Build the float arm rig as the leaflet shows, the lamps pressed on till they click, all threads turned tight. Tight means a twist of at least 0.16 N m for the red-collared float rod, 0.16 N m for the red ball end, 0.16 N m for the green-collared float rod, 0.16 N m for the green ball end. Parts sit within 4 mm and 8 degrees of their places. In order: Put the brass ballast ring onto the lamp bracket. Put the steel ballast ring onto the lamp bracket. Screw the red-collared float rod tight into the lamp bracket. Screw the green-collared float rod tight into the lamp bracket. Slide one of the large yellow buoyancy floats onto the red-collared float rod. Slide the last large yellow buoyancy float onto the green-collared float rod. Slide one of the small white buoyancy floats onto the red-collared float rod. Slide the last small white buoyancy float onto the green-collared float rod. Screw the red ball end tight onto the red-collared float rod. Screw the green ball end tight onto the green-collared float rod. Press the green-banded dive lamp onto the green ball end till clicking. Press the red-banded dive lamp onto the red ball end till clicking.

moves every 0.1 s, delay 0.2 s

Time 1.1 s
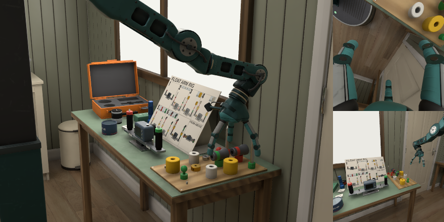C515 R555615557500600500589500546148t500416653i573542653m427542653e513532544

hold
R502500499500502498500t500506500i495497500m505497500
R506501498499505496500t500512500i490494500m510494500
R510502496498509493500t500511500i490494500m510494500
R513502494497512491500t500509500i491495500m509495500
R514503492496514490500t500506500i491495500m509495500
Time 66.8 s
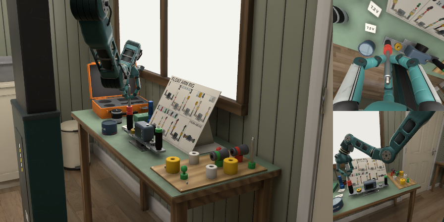C515 R457611714500600499528499404008t500485650i510506651m490506650e451573637

hold
hold
R501499501500488500500t500509496i487493492m512493493
R501499501500475500500t500503499i496497498m504498498
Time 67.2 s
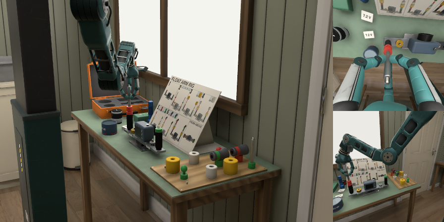C515 R457611714500600500505500400008t500485650i510506651m490506650e448574635

R501499501500460500500t500499500i501500500m499500500
R500499501500448500500t500499500i501501500m499501500
R500500501500443500500t500499500
R500500501500443500500
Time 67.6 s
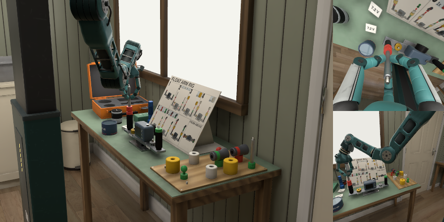C515 R457610714501600499555499416012t500483651i511507651m489507650e452571638

R500499500500443500500
R500499500500444501500t500500501i502501501m496502502
R500499500500454501500t500502501
R500500500500469500500
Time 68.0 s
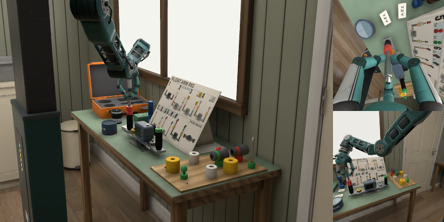C515 R458610714501600500599499484014t500483651i512507652m488507651e457561648

R500500500500494500500t500504501
R500500500499518500500t500502499i496498498m504498498
R501500500500538500500t500508496i488493494m512493494
R501500500500551500500t500513492i481489488m519489489
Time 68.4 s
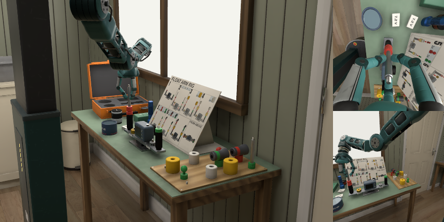C515 R457610714501600500600499498015t500486653i513508652m485508652e457559651

R501500499500556500500m515491491
R500499499500557500500t500514492i482490488m516491490
R500499499500557500500
R500499500501555499500m515491490
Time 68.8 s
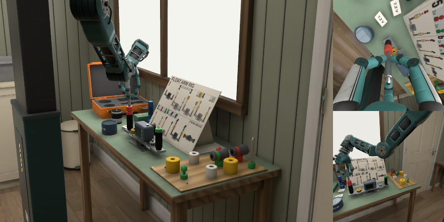C515 R457611714500600499570499428009t500487651i510506651m490506650e454569640

R500499500501546499500m515491490
R500499500501532500500t500511495i487492492m512493493
R501499500500507500500t500504499i495497498m504497498
R501499500500482500500t500499500i501500500m499500500
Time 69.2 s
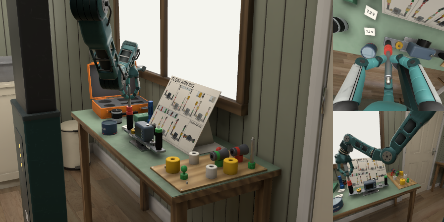C515 R457611714500600500512500401009t500487651i510506651m490506650e449574636

R501499500500461500500t500499500
R501500500500449500500t500498499i501501499m499501499
R500500500500443500500i502501499m499501499
R500500500500442500500t500499499i502501500
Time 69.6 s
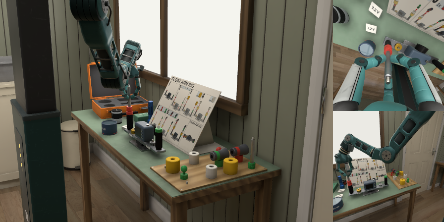C515 R458610714501600499555499416013t500484652i512507651m488507651e452571638

R500500500500443501500
R500500500499445501500t500498501i501501502m498501503
R500499500500455501500t500497502i499499502m500500503
R499499500500469500500i498499501
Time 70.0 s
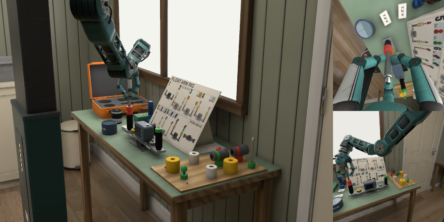C515 R458611714501600500599499484016t500483651i514508651m486508650e457561648

R499500500500493500500t500499500i497498500m504498500
R500499500500518500500t500505498i495497497m505497497
R501500499500539500500t500512495i488493493m512493493
R500500499500551500500t500516493i481489488m518490488
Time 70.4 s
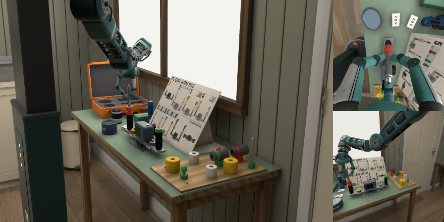C515 R457610715501600500600499498014t500482652i512507652m488507652e457559651

R499499499500556500500t500515493i481489487m519489487
R499499500500557500500m518490488
R499499500501557500500
R500499500501555499500
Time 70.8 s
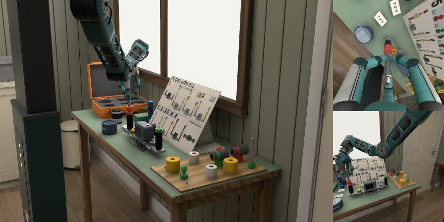C515 R458611714500600499570499428008t500486651i510506651m490506651e454569640

R500499500501546500500
R500499501501531500500t500510494i486492491m513492491
R500499501500506500500t500504498i495497497m505497497
R500499501500482500500t500499500i501500500m499500500
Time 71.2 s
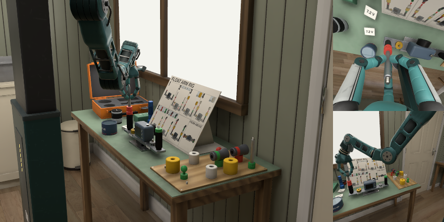C515 R457611714500600500512500401008t500486651i510506651m490506651e449574635

R501499501500462500500t500499500
R500499500500449500500t500498500i501501500m499501500
R500500500499443500500t500498500i501501500
R500500500500441500500t500498500m499501500
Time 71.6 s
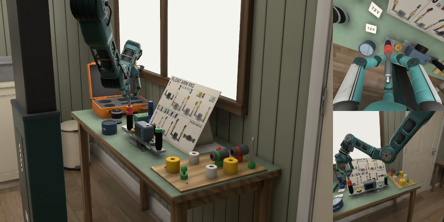C515 R458610714501600500554499416013t500484651i511507651m488507652e452572638

R500500500500443501500t500499500
R500500500500445501500t500500501i499500501m501500501
R500499500500454501500t500503501i498499501m502499501
R499499500500469500500
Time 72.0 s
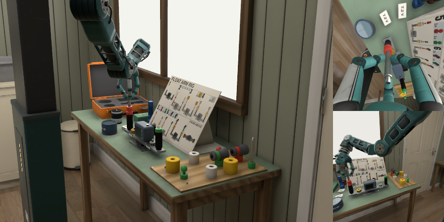C515 R458611714501600500599499484015t500482651i513507652m487507652e457561648

R499500500500494500500t500504500i499500500
R500500500499518500500t500502499i495497498m504498498
R501500500500538500500t500506497i489494494m510495495
R501500500500551500500t500510495i484491491m515491491
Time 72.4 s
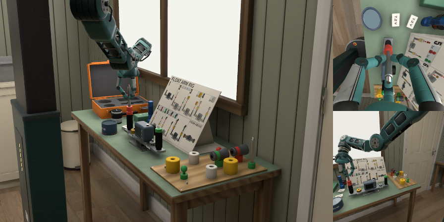C515 R457610714501600500600499498012t500485652i512507653m488507653e457559651

R500500499500557500500t500512494i484491490m516491490
R499500499500557500500t500513493i483490489m517490489
R499499500501557500500t500515492i481489487m519489487
R500499500501555500500m519488486
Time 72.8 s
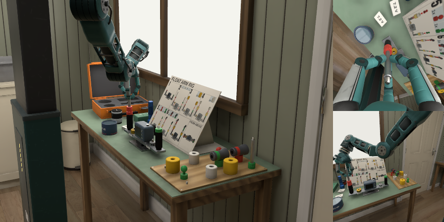C515 R458611714501600499570499429009t500486652i510506652m490506652e454569640

R500499500501546500500t500515492
R500499501500533500500
R500499501500518500500
hold
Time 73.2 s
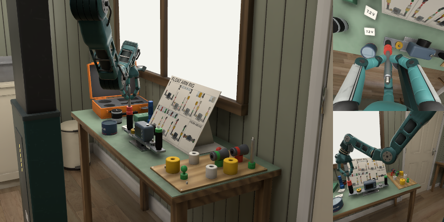C515 R457611714500600499511499401008t500486652i510506652m490506652e449574635

hold
hold
R500499501500488500500t500508496i490494494m510494494
R501499501500475500500t500501500i499500500m501500500
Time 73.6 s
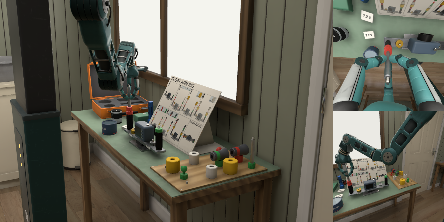C515 R457611714500600500505500400008t500486651i510506652m490506652e448574635

R501499500499460500500t500499500i501500500m499500500
R500499500499448500500t500498500i501501500m499500500
R500500500500442500500t500498499i502501499m499501499
R500500500500442501500
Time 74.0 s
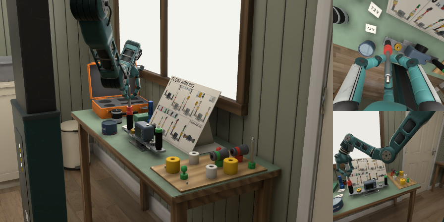C515 R458610714501600499545499411012t500484652i511506653m488507653e451573637

R500500500500443501500t500499500
R500499500500445501500t500501501i499499501m501499501
R500499500500454501500t500503501m502499501
R499500500500469501500t500504501
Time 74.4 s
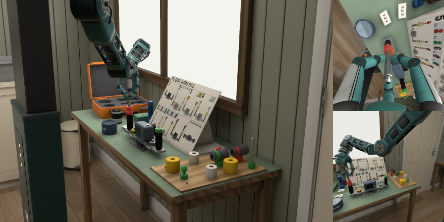C515 R458610714501600500599499484015t500483652i513507652m487507652e457561648

R499500500500494500500t500501500i498499499m501499499
R500500500500518500500t500505497i491495495m508495495
R501500500500538500500t500509494i485491490m514492491
R500500500500551500500t500510495
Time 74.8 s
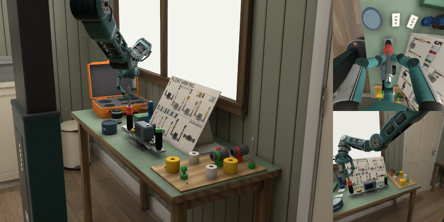C515 R457610714501600500600499498011t500485652i512507653m489506652e457559650

R500499500500556500500t500510495m513492492
R500499499500557500500i485492491m514492491
R500499500500557500500t500512494i483491490m516491490
R500499500500555500500t500514493i482489488m518489488
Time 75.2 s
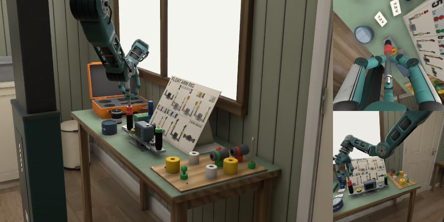C515 R457611714500600499570499429009t500486651i510506652m490506651e454570640

R500498500501546500500t500515492i481489487m519489487
R500498500501532499500t500511494i485492491m515491491
R500498500500507499500t500504498i495497497m505497497
R501498500500482500500t500499500i501500500m499500500
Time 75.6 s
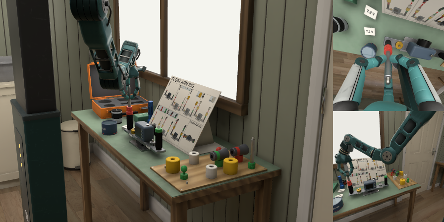C515 R457611714500600499511499401008t500486651i510506652m490506651e449574635

R501499500500461500500t500498500m499501500
R501499500500449500500t500498500i501501500m499501500
R500500500500443500500t500498500
R500500500500442501500i501501500
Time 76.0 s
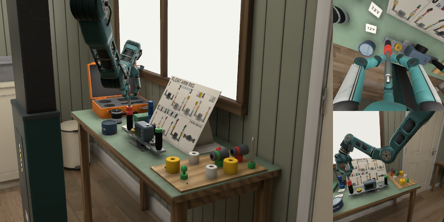C515 R458610714501600499555499416013t500484652i512507652m488507652e452571638

R500500500499443501500
R500500500499445500500t500501501i498499501m501499501
R499500500500454501500t500503501
R499500500500469501500t500504500i498499500
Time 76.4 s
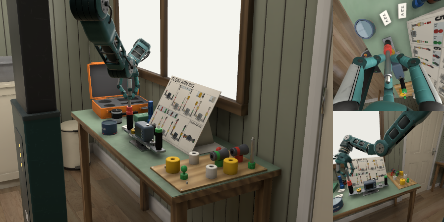C515 R458610714501600500599499484014t500483652i512507652m488507652e457561649

R500499500500494500500t500502499i496497498m504498498
R500500500500518500500t500507496i488493493m511493493
R500500499500538500500t500510495i485491491m515492491
R500499499500551500500t500510495i485491491
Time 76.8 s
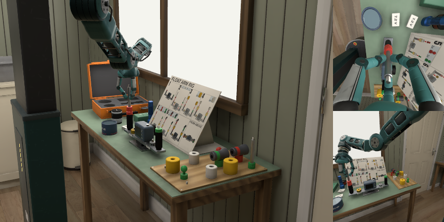C515 R457611715501600500600499498010t500485652i511506653m489506652e457559651

R500499499500556500500
R500499500500557500500t500512494i484490489m516491490
R500499500501557500500t500514493i482489488m518490489
R500499500501556499500t500515492i480488486m520488487
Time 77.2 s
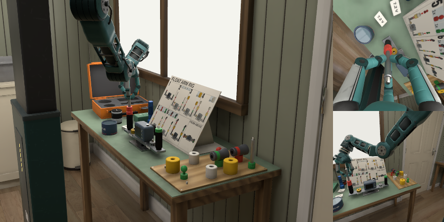C515 R458611714500600499570499429009t500486652i510506652m490506652e454569641

R500499500501546500500
R500499501501531500500t500511494i485491490m515491490
R500498501500506500500t500504498i495497497m505497497
R500499500500482500500t500499500i501500500m499500500
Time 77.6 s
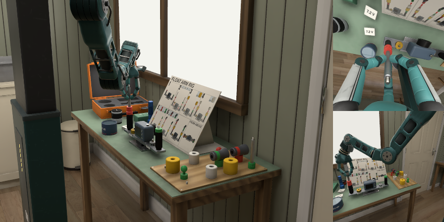C515 R457611714500600500512500401008t500486652i510506652m490506652e449574635

R501499500500462500500t500499500
R500499500500449500500t500498500i501501500m499501500
R500500500500444500500t500498500i502501500m499501500
R500500500500443500500t500498500
